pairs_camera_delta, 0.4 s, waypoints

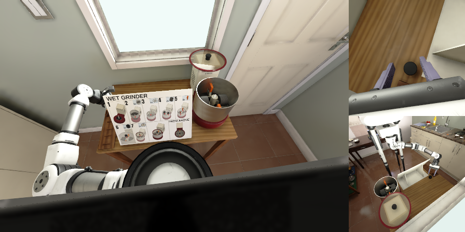R -323 -74 733, 46 15 88, 59 69 -42, 60. Base. Head -6 58. Camera 1432, 0 -53 -85

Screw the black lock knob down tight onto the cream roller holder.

position x=-5 y=+38 z=+48 rotation rx=-0.1 ry=-0.1 rz=+0.0 | base forward=+0 left=+0 turn_left=+0.0
